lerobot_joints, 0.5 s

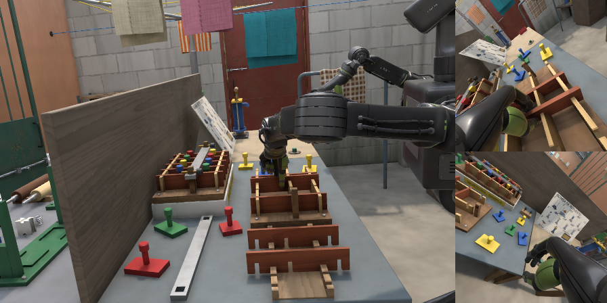R joints 98 109 -62 123 -82 85 -164, 302 -452 214, 0 0 -100, 100 0 0, 15, tips 15 32 124, 24 62 126, 6 62 126, -10 40 66, -22 39 60. L joints 103 28 -108 100 107 -38 -8, 455 -22 63, -2 -5 -100, -28 96 -4, 3, tips 15 -37 124, 25 -54 125, 6 -56 125, -10 -43 56, -22 -41 51. Torso joints 281. Base. Camera 304 1047 436, 27 -93 -24, -96 -26 -9
{"right_j1.pos": 97.6, "right_j2.pos": 108.8, "right_j3.pos": -62.3, "right_j4.pos": 122.6, "right_j5.pos": -82.5, "right_j6.pos": 84.9, "right_j7.pos": -164.2, "right_grip.pos": 16, "right_thumb_x.pos": 15.2, "right_thumb_y.pos": 31.8, "right_thumb_z.pos": 124.3, "right_index_x.pos": 23.6, "right_index_y.pos": 62.1, "right_index_z.pos": 125.6, "right_middle_x.pos": 6.0, "right_middle_y.pos": 61.7, "right_middle_z.pos": 125.6, "right_ring_x.pos": -10.0, "right_ring_y.pos": 40.5, "right_ring_z.pos": 66.2, "right_little_x.pos": -21.6, "right_little_y.pos": 39.4, "right_little_z.pos": 59.5, "left_j1.pos": 102.7, "left_j2.pos": 28.2, "left_j3.pos": -107.6, "left_j4.pos": 99.9, "left_j5.pos": 106.7, "left_j6.pos": -38.1, "left_j7.pos": -8.3, "left_grip.pos": 4, "left_thumb_x.pos": 14.9, "left_thumb_y.pos": -36.6, "left_thumb_z.pos": 124.4, "left_index_x.pos": 24.5, "left_index_y.pos": -54.0, "left_index_z.pos": 125.5, "left_middle_x.pos": 6.5, "left_middle_y.pos": -55.9, "left_middle_z.pos": 125.3, "left_ring_x.pos": -10.3, "left_ring_y.pos": -42.7, "left_ring_z.pos": 55.8, "left_little_x.pos": -21.9, "left_little_y.pos": -41.4, "left_little_z.pos": 51.1, "t1.pos": 281.0, "forward.pos": 0.0, "left.pos": 0.0, "turn_left.pos": 0.0}

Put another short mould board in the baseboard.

{"right_j1.pos": 97.6, "right_j2.pos": 108.8, "right_j3.pos": -62.3, "right_j4.pos": 122.6, "right_j5.pos": -82.5, "right_j6.pos": 84.9, "right_j7.pos": -164.2, "right_grip.pos": 16, "right_thumb_x.pos": 15.1, "right_thumb_y.pos": 31.7, "right_thumb_z.pos": 124.4, "right_index_x.pos": 23.7, "right_index_y.pos": 62.3, "right_index_z.pos": 125.7, "right_middle_x.pos": 6.0, "right_middle_y.pos": 61.7, "right_middle_z.pos": 125.6, "right_ring_x.pos": -10.1, "right_ring_y.pos": 40.8, "right_ring_z.pos": 66.3, "right_little_x.pos": -21.4, "right_little_y.pos": 39.4, "right_little_z.pos": 59.5, "left_j1.pos": 102.2, "left_j2.pos": 27.8, "left_j3.pos": -109.4, "left_j4.pos": 99.8, "left_j5.pos": 106.2, "left_j6.pos": -36.1, "left_j7.pos": -8.6, "left_grip.pos": 0, "left_thumb_x.pos": 17.1, "left_thumb_y.pos": -49.6, "left_thumb_z.pos": 120.3, "left_index_x.pos": 22.6, "left_index_y.pos": -47.0, "left_index_z.pos": 122.9, "left_middle_x.pos": 6.2, "left_middle_y.pos": -50.7, "left_middle_z.pos": 122.3, "left_ring_x.pos": -10.7, "left_ring_y.pos": -42.2, "left_ring_z.pos": 56.2, "left_little_x.pos": -21.1, "left_little_y.pos": -40.6, "left_little_z.pos": 51.9, "t1.pos": 281.1, "forward.pos": 0.0, "left.pos": 0.0, "turn_left.pos": 0.0}
